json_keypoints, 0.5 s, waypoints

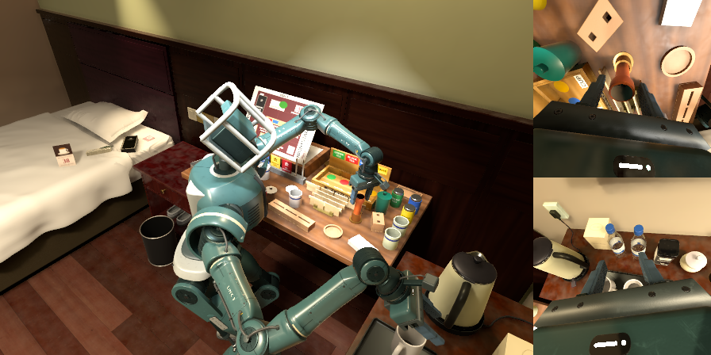R 593 -433 559, 75 -14 -64, -18 -98 1, 56. L 511 206 395, -4 8 -100, -87 -50 0, 57. Base. Camera 288 -896 1239, -11 81 -57, 99 14 0
{"right": {"points": [502.1, -416.0, 635.7, 599.3, -395.6, 558.4, 585.9, -470.1, 558.9]}, "left": {"points": [516.2, 196.2, 514.4, 477.9, 186.6, 394.8, 544.5, 224.9, 395.0]}, "base": [0.0, 0.0, 0.000]}

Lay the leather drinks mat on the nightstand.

{"right": {"points": [502.1, -416.1, 635.7, 599.3, -395.5, 558.4, 585.9, -470.1, 558.9]}, "left": {"points": [512.2, 190.0, 569.0, 474.5, 178.7, 449.3, 539.4, 219.8, 449.6]}, "base": [0.0, 0.1, 0.000]}
